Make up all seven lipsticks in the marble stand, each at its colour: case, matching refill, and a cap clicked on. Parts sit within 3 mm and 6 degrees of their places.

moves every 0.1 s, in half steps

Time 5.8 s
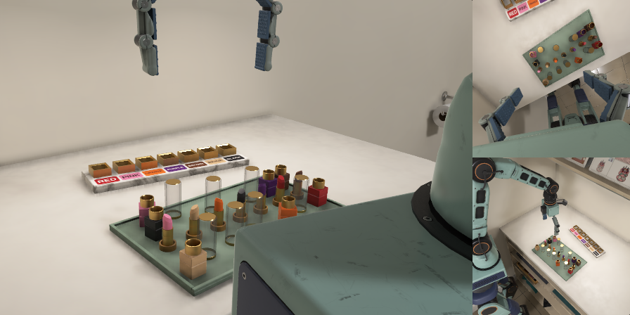C519 R491524392500600500590500544138e531407329

R500500500500500500460
R510502506500496500460
R524504515500490500460
R541512527500480500460
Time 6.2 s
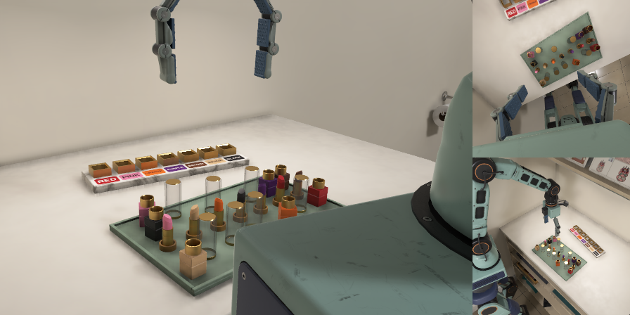C519 R494524394500600500588500547119e532407330

R551524535500470500460
R557532538500464500460
R557536540500464500460
R557538538500464500460
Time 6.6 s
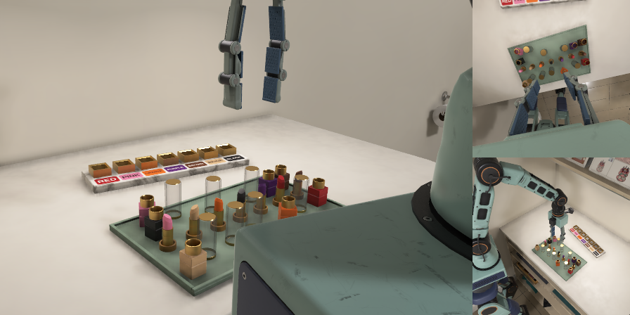C519 R507532403499600500571501570054e533409336

R555538538502464500467
R555538536502464500500
R555540536500464498500
R555542536500464498500
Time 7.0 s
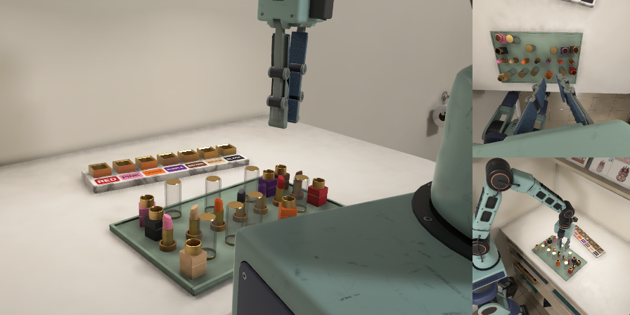C519 R519541411500600499550501587028e536413346

R555542536502464500500
R555542536502464500500
R553544534500464500500
R545542531500468500500
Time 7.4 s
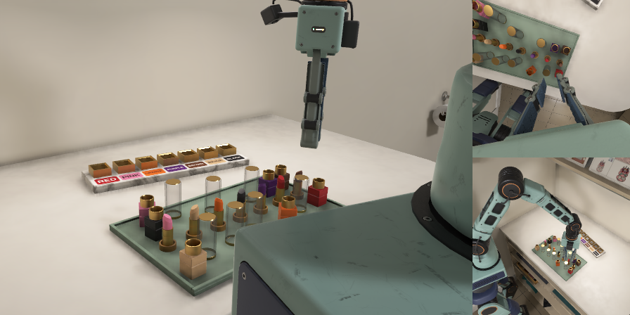C519 R531550419499600499524501597028e542419356

R535536525502474500500
R524526515502482500500
R512518510
R504510504
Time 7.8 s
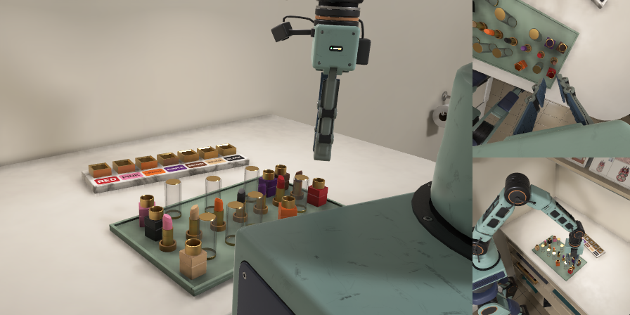C519 R535556423499600500514500599028e545423362

R502504500
hold
hold
hold
R498516500
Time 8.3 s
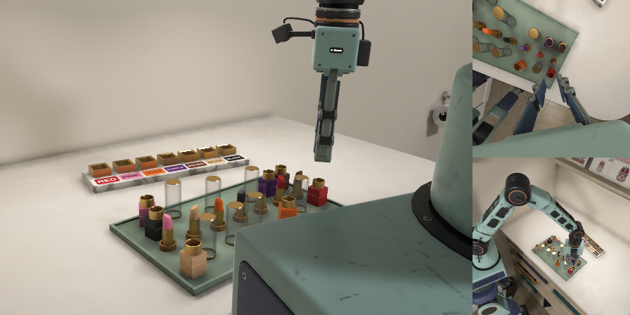C519 R536556423499600500514500599028e545423362

R498532498
R500534498
R500526500
R500530500
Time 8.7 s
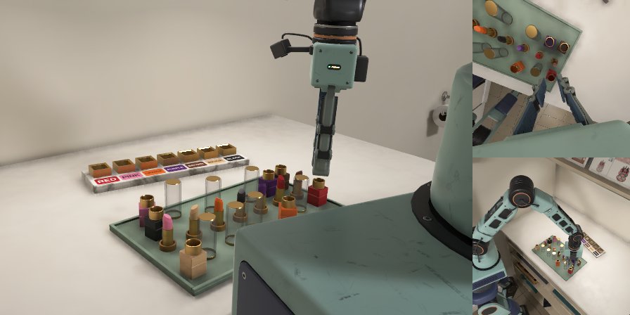C519 R535562422499600500514500599028e545426366

R500534500
R500528500
R500516500
R500506500
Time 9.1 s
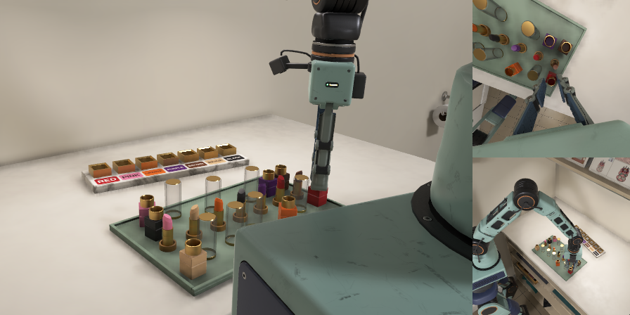C519 R535568422499600500514500599028e545429369

R500502500
hold
R500500500500500500488
hold
hold
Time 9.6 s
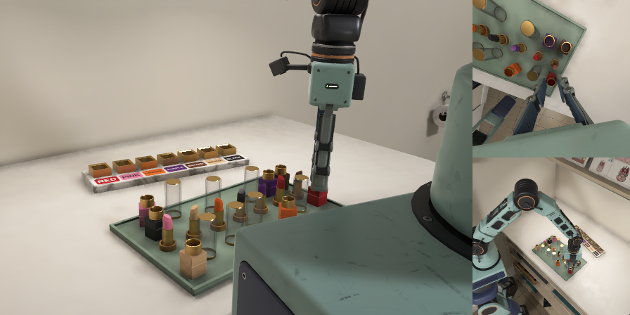C519 R535568422499600500514500599023e545429369

hold
hold
hold
R500474500
R498446500
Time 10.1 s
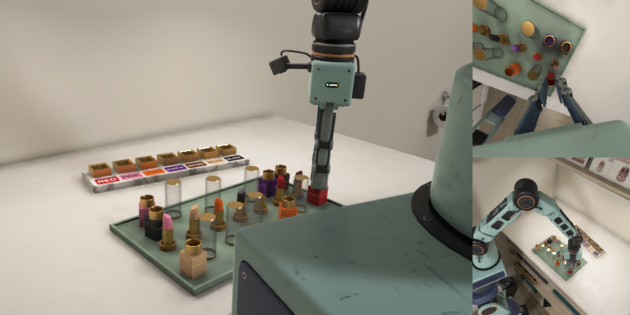C519 R535566422499600500514500599019e545428368

R488424502
R472418505500502500500
R438442514500504500500
R407474521500506498500
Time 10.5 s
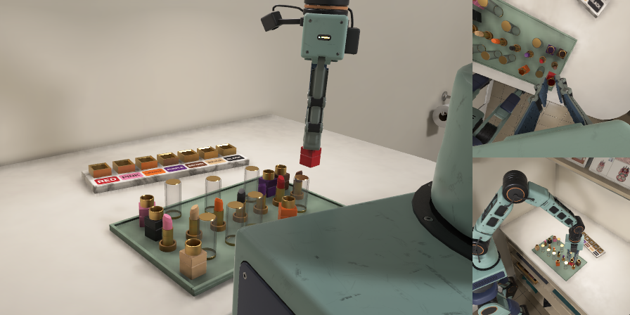C519 R529551424499600501516499599019e542421360

R391496523498506498500
R389502523500506500500
R391504523502506502500
R393506523500506502500
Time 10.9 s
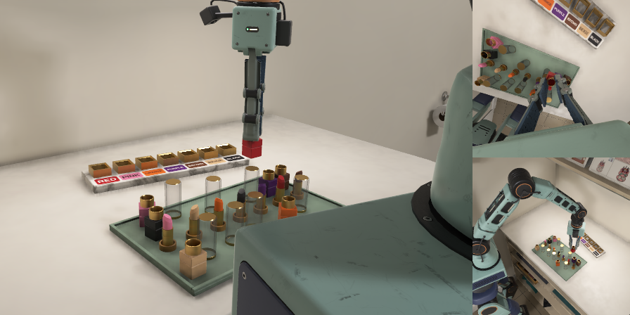C519 R504551429500600500520500598019e530426364

R393508523500506502500
R393510523502506502500
R393512523502506500500
R391512523500506500500
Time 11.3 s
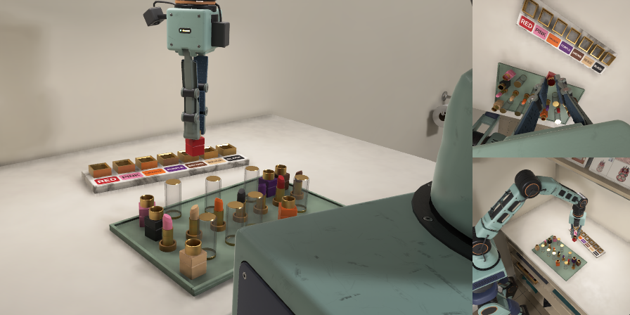C519 R481553433500600500525500597019e518435370

R391514525500506502500
R393516523502506502500
R393518523502506502500
R397518523502506500500
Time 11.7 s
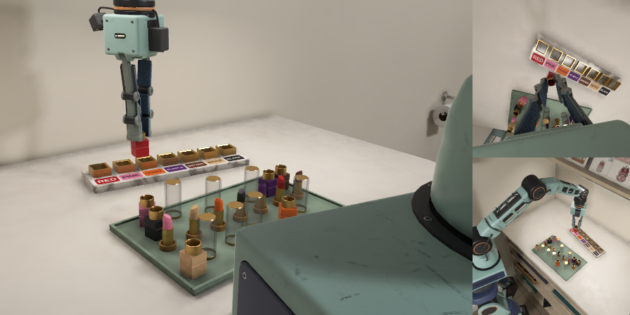C519 R457556438500600500529500596019e504449374

R413520521502506500500
R432518514502504502500
R458514509
R480510507
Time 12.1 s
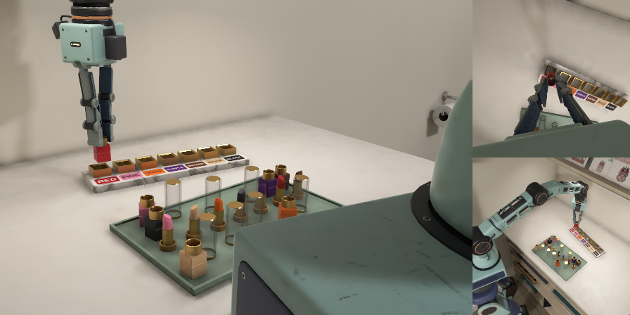C519 R442560441500600500532500595019e495464376

hold
R498502500
hold
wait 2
R500502500
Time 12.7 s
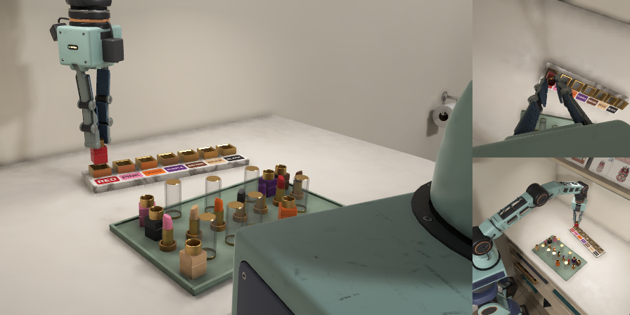C519 R441561441500600500532500595019e494465376

R498506500
R498514500
R500518500500502502500
R500518500
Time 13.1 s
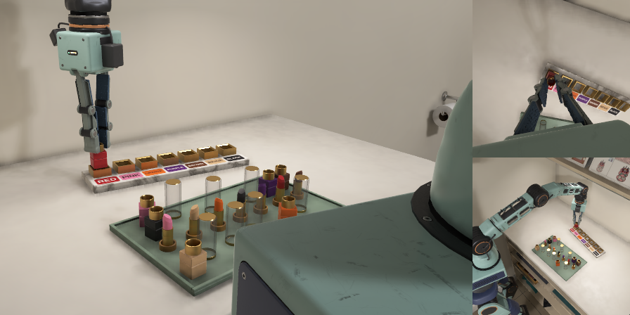C519 R440563441500600500533500595019e494466376

R500516500
R500514500
R500508500
R500504500
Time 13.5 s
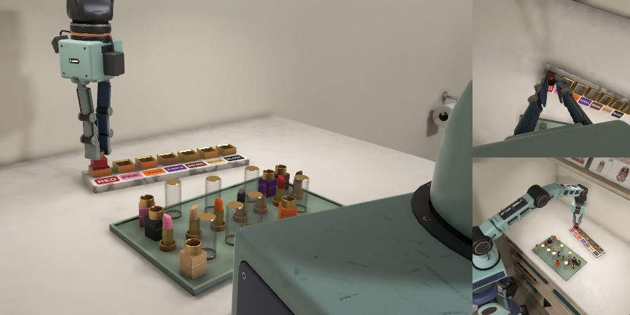C519 R440566441499600500533500594019e494468377

hold
R500500500
hold
R500498500500500500510
R500500500500500500507
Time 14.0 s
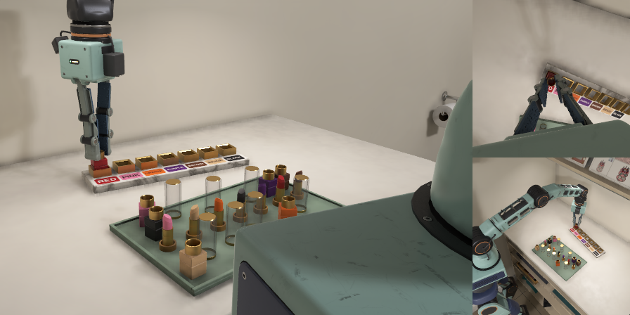C519 R440566441499600500533500594020e494468377

hold
hold
R502496498
R508480496
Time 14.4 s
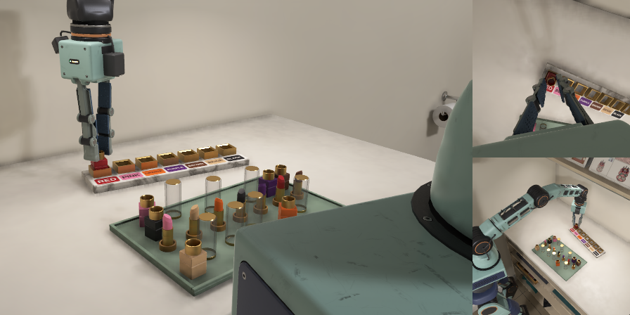C519 R441566441499600500533500594027e494467377

R520464491500504500500
R547462479500512500500
R577472464498520500500
R593480455498522500500
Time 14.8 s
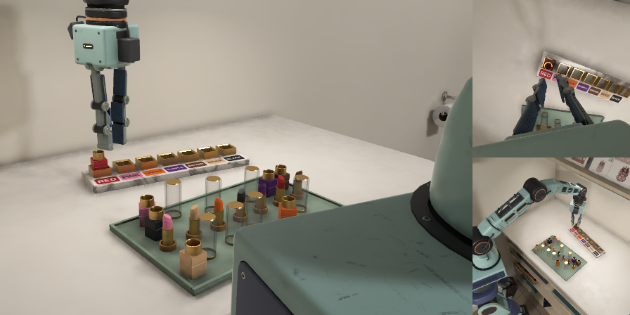C519 R450559437499600500541500591027e500452373

R593486453500522498503
R595492453500524498500
R593494453498524498500
R595496455496524498500
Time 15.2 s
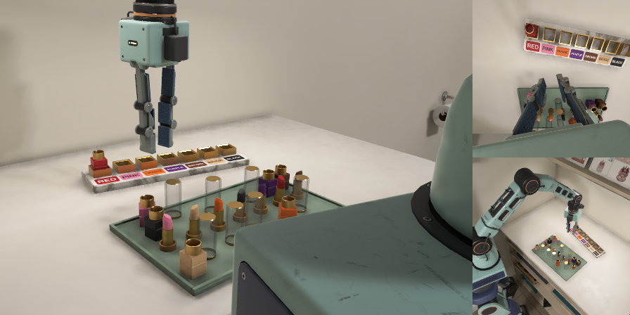C519 R471557427499600501556500583030e511435366

R593498455498524498500
R593500453498522500500
R593500453498522500500
R593502455498524498500
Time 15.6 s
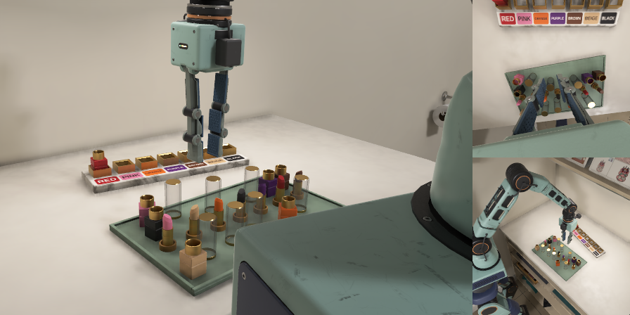C519 R492556417499600501570500571030e520425360

R591504455498524498500
R591506455500522500500
R591506455500522500500
R577508462498518498500
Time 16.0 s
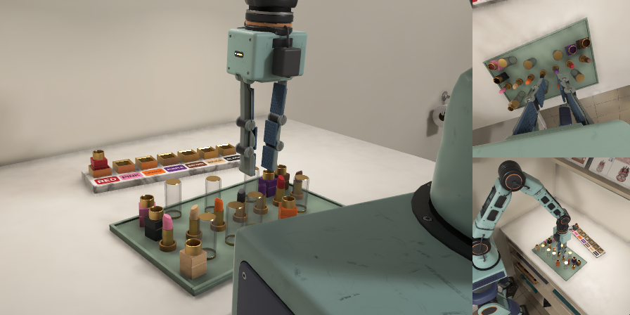C519 R512558408499600501581500558030e528419354

R557512472498514498500
R536512483
R518508491
R506504498
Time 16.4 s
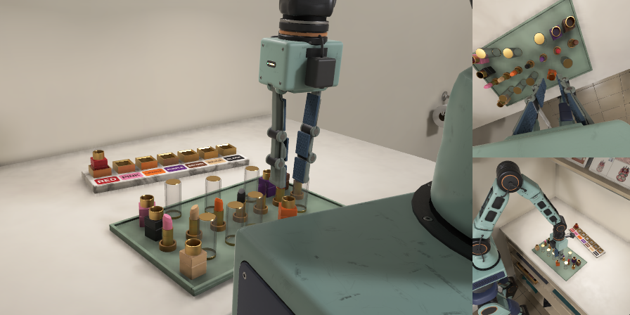C519 R521560403499600501585500553030e532418353

R500502500
hold
hold
hold
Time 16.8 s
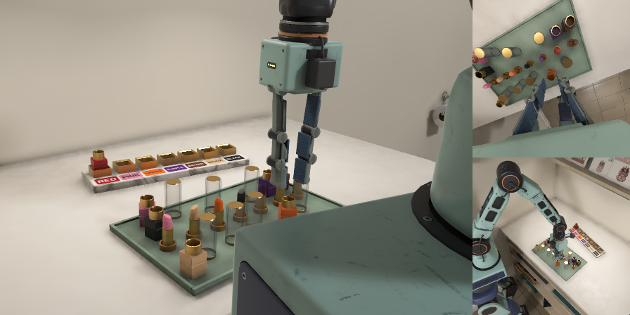C519 R521560403499600500585500553030e531418354

R500510500
R500522500
R500532500
R500534502
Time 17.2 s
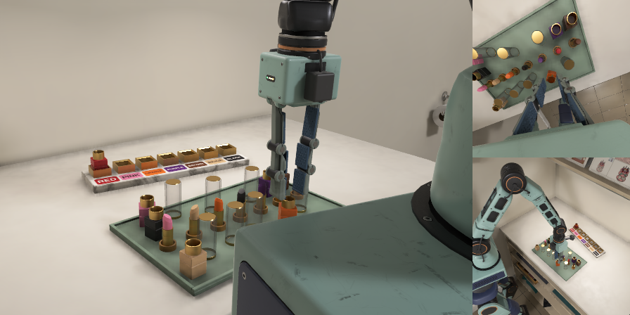C519 R521565403500600500585500553030e531420357

R500528500
R500518500
hold
R500502500
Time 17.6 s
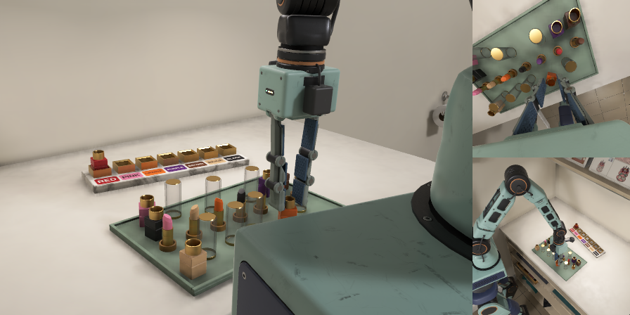C519 R521569403499600500585500553030e530423360

R500500500500500500487
hold
hold
hold
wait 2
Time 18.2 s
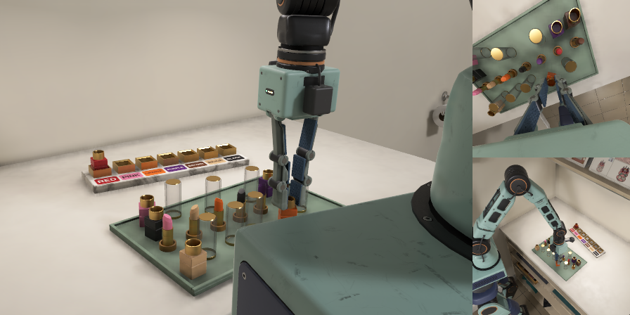C519 R521569403499600500585500553019e530423360

R500476500
R496450502
R484432512500496500500
R469428527500490500500
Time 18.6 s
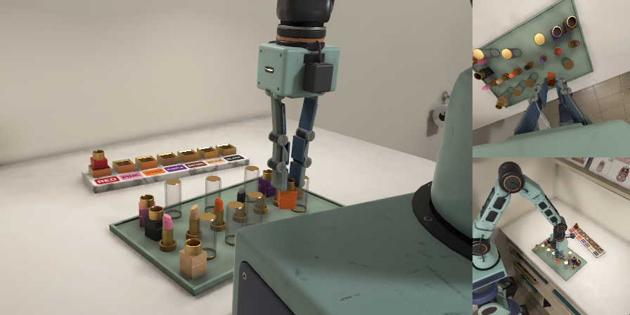C519 R519559404499600500584500554019e531418354

R447446546500486500500
R430470556498484500500
R420488564498480500500
R422496566500480500500
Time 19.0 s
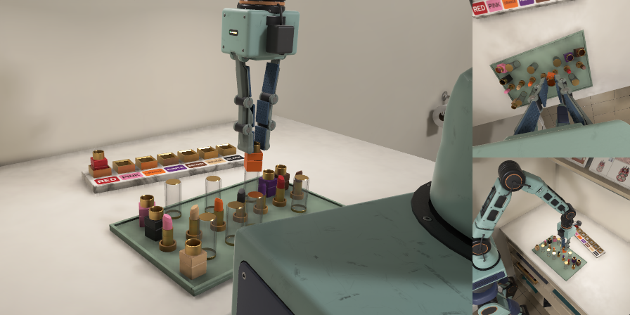C519 R505551416500600499577501564019e527420356

R422502566502482500500
R420506564502482500500
R420508564502480502500
R422510564500480502500
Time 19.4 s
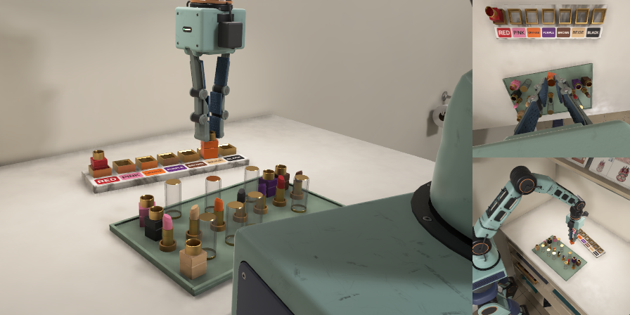C519 R488552430500600500567500574019e519431366

R424514564500482502500
R422518564502482500500
R424518564502482500500
R424520564502482502500
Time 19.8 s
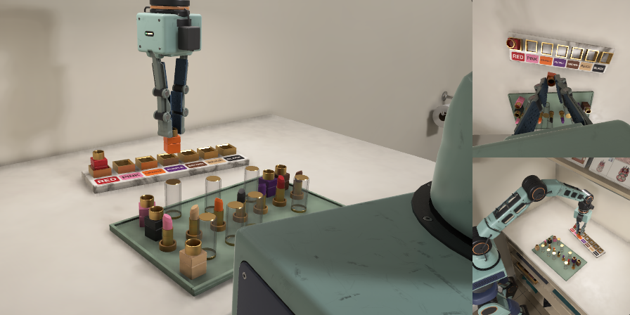C519 R471555444500600499556501583019e510447376

R436522554502484502500
R449522542504488502500
R471516527
R486510512
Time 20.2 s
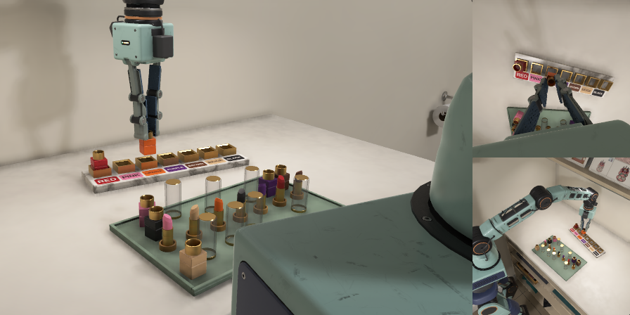C519 R460560452500600499548501588019e504463381

R496504506
hold
R500500500
hold
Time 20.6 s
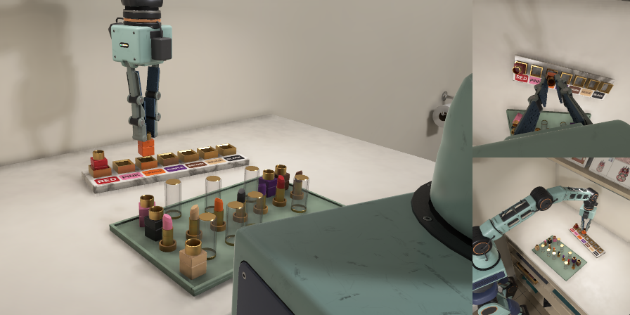C519 R459561453499600500549500587019e504464381

hold
hold
R500504500
R500508500500502500500
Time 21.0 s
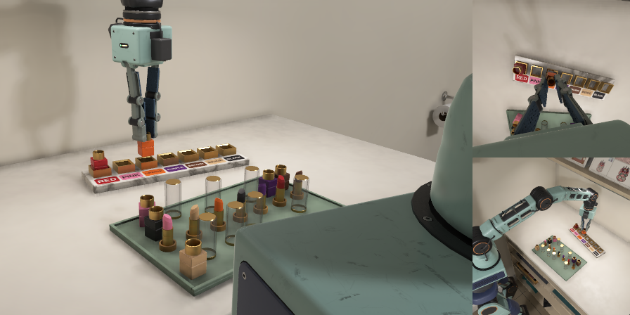C519 R459561453499600500549500587019e504464381

R500514500
R498518500
R500520500
R500518500
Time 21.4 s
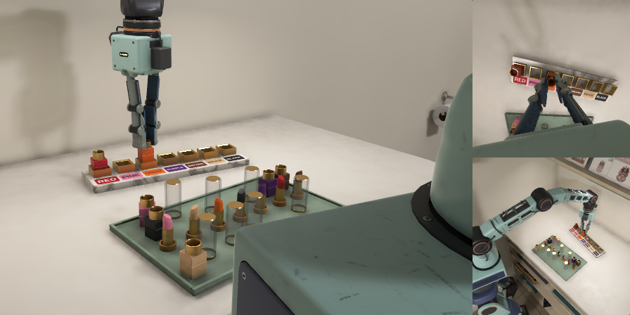C519 R459565453499600500549500587019e503466382

R500514500
R500508500
R500504500
hold
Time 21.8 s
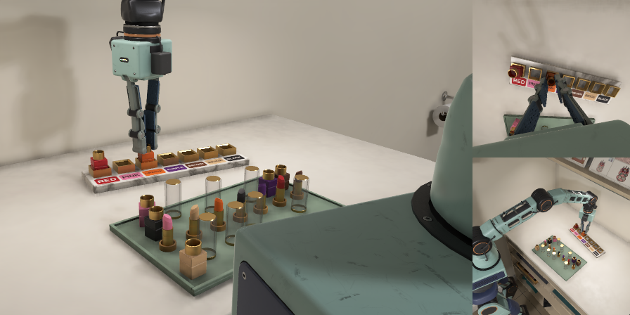C519 R459567453499600500549500587019e503467382

hold
R500500500500500500508
hold
hold
hold
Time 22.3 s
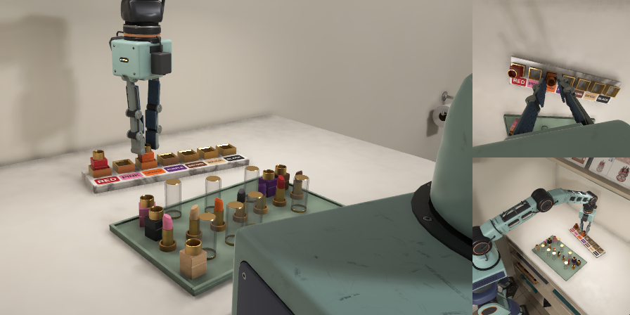C519 R459567453499600500549500587027e503467382

R500496500
R500482498500506500500
R502466492500514500500
R503454480500524500500
